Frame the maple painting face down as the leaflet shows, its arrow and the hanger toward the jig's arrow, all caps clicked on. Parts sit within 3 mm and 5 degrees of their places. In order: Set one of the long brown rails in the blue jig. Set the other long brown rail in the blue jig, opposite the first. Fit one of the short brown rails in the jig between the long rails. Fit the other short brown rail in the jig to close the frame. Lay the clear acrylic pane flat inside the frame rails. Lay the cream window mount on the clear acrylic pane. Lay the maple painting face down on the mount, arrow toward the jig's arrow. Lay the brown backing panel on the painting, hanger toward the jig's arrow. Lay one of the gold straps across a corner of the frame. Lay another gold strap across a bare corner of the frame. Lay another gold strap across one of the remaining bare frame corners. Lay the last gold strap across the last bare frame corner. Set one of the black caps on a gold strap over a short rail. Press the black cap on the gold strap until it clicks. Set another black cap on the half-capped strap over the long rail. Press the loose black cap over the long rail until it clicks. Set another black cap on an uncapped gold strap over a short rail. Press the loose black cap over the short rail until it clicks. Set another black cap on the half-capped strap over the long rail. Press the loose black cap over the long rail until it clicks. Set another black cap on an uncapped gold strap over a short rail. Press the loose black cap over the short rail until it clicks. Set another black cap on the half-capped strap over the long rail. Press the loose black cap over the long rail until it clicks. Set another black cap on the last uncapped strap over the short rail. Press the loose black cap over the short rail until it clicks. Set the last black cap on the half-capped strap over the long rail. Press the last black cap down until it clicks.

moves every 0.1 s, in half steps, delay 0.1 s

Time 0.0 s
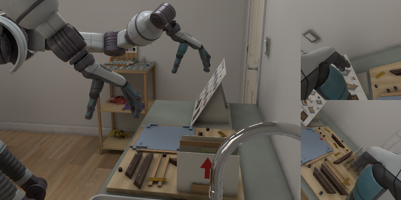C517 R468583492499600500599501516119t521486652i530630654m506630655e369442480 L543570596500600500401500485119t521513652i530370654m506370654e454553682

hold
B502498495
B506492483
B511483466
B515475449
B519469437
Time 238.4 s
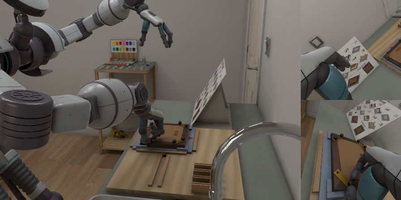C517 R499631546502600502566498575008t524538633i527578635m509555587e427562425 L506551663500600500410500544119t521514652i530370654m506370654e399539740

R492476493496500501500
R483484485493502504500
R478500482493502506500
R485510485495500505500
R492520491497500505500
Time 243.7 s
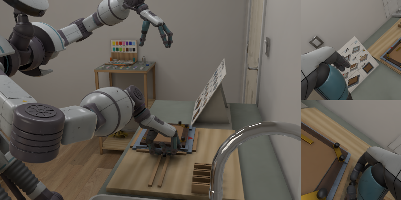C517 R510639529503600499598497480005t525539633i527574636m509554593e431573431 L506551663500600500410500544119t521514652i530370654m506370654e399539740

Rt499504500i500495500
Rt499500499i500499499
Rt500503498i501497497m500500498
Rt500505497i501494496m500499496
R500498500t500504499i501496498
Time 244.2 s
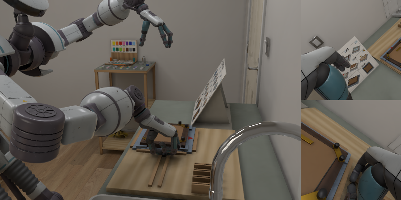C517 R510639529503600499598497480001t525541633i527570635m509554592e431573431 L506551663500600500410500544119t521514652i530370654m506370654e399539740

R498478502500496500500t500502499i501498499m500500496
R494456509500492500500m500500496e501472494
R488438519502480500500m500500496e498460490
R481436528502470500500t500503499i500496498m500500496
R477452536500462500500m500500497
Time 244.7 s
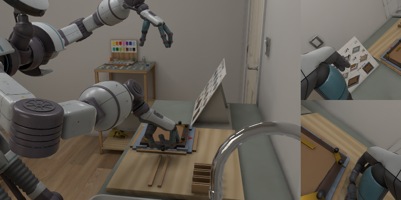C517 R509631530503600500599497486000t524541633i528570635m509554586e431568430 L506551663500600500410500544119t521514652i530370654m506370654e399538740

R477472537500460500500t500504499i500495498m500501497
R477490536500460502500t501505499i501494498m500501497
R477498536502460502500t501506498i501494497e492488491
R477500537502458500500t501507497i501493496m500501498e494488493
R477500537502458500500t501508497m500501498e497488496
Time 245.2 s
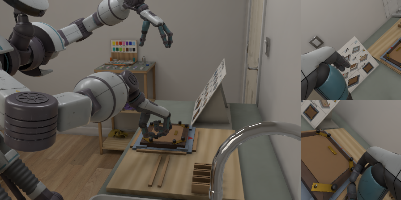C517 R503625540503600500598497520001t524541633i527570636m509555581e429564427 L506551663500600500410500544119t521514652i530370654m506370654e399539740

R475500538502460502500
R477500537502460502500
R475502536502460500500
R477500536500460500500
R479500535500462500500
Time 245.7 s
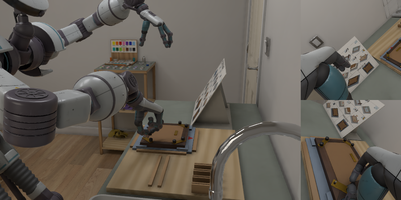C517 R497625549503600501584497554001t524541633i527570636m509556579e429562427 L506551663500600500410500544119t521514652i530370654m506370654e399539740

R482500532502466502500e512486510
R485506524502474502500
R489510515502482502500t501507497
Rt501506498i501494497
Rt502504499i501496498
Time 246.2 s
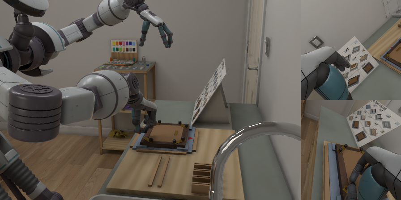C517 R493626556502600502567497574001t524541633i527570636m509556579e431560429 L506551663500600500410500544119t521514652i530370654m506370654e399539740

R500500500500500500500t502503499m500500501
hold
Rt500503498m500500502
R500502500
R500508500
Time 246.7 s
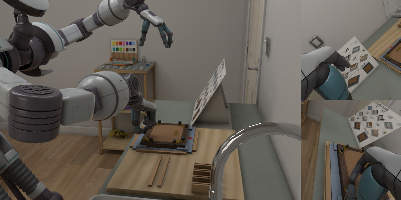C517 R492626556502600502566497575001t525541633i527570636m509556580e431560429 L506551663500600500410500544119t521514652i530370654m506370654e399539740

R502512500
R502512500
R500512502
R498510502
R500510500
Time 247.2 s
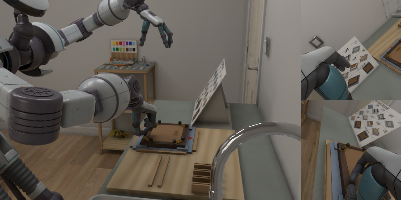C517 R493629556502600502567497575001t525541633i527570636m509556581e432562429 L506551663500600500410500544119t521514652i530370654m506370654e399539740

R500510500
R500508500
R500504500
hold
hold
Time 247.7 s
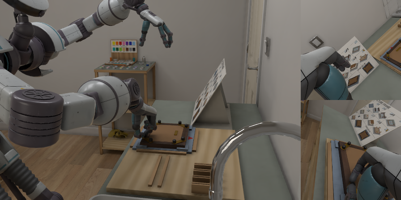C517 R493631556502600502566497575001t525541633i527570636m509556581e432563429 L506551663500600500410500544119t521514652i530370654m506370654e399539740

hold
Rt500502500i500498499
Rt500501500i500499500
R500498500t500499500i500501500
hold
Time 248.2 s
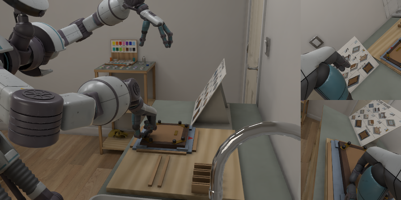C517 R493631556502600502566497575002t525541633i527570636m509556581e431563429 L506551663500600500410500544119t521514652i530370654m506370654e399539740

Rt500498500i500502500
hold
Rt500495500i499504500
Rt500496500i499508499m500499505
Rt500498500i499506499m500499508
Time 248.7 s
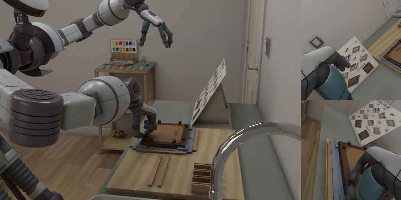C517 R493630556502600502566497575007t524537633i527574636m509556581e431563429 L506551663500600500410500544119t521514652i530370654m506370654e399539740

Rt500501500m500499509
Rt500502500m500500506
R500498500m500500504
R498494498498498500500
R497484495
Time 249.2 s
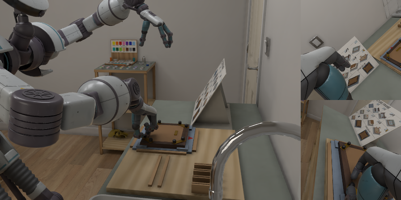C517 R493630556502600502566497575009t524537633i526578635m509554592e431563429 L506551663500600500410500544119t521514652i530370654m506370654e399539740

R493482487496500501500
R487488478493500504500
R485500477493500506500m500500501e492482491
R490512484495500505500e494490493
R496520493
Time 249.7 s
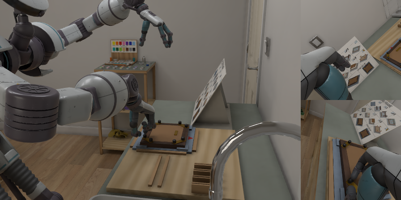C517 R490628552500600498566502575008t524538633i526578635m509554593e430559428 L506551663500600500410500544119t521514652i530370654m506370654e399539740

R500526498
R500532498
R497538496i499502503
R497540495i499503505
Ri499504507
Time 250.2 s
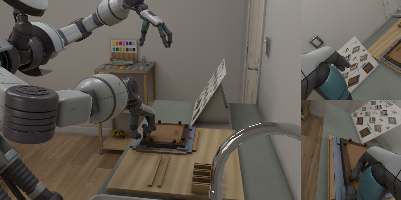C517 R490630552500600499566501575007t524538633i527576630m509554593e430561428 L505551663501600500410501544119t521514652i530370654m506370654e399538740

R495536495
Ri498505508
Ri498506509
R495534495t500497500i498510510
R495518495t500494500i497515510
R495498495t500490502i496521510
R497472496t500490502i496526508e507472503
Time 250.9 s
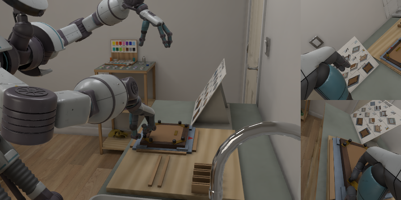C517 R490629552500600499566500575010t524535633i527578633m509554593e429561427 L505551663501600500410501544119t521514652i530370654m506370654e399539740

R500446498t500491501i496528506e507458503
R488426484498510500500i498513500e487452488
R468414466500524500500i501494497
R454416448500534500500i502488496
R449420441502536500500
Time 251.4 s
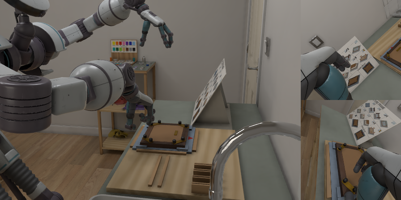C517 R487616548499600498571502570035t524523635i522603640m509554593e426552424 L506551664500600500410500544119t521514652i530370654m506370654e399539740

R451426441502536500500
R452430445500536500500e439462464
R457436450500534500500i500499500e445460471
R460442455500530500500e450466476
R468452464500524500500e459472480
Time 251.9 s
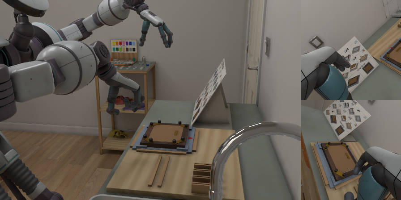C517 R475597534500600500590500544031t524523635i524594637m509554593e410543414 L506551663500600500410500544119t521514652i530370654m506370654e399539740

R475464470500518500500
R487482484
R497494495498504502500
hold
hold
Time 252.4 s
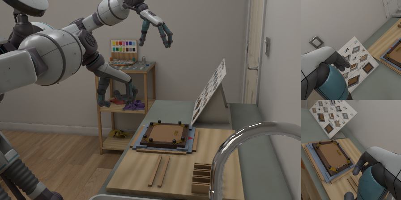C517 R469589528501600500595499532030t524523635i524593637m509554593e403539411 L505551663500600500410500544119t521514652i530370654m506370654e399539740

hold
hold
hold
R500500500
hold
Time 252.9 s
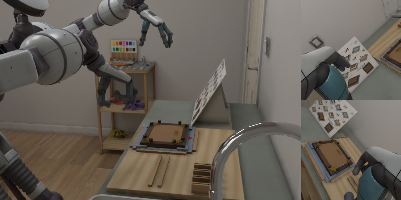C517 R470589528500600500595500532030t524523635i524593637m509554593e403539411 L506551663500600500410500544119t521514652i530370654m506370654e399539740

hold
hold
hold
hold
hold
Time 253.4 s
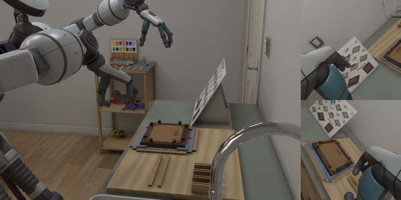C517 R470589528500600500595500532030t524523635i524593637m509554593e403539411 L506551663500600500410500544119t521514652i530370654m506370654e399539740

done
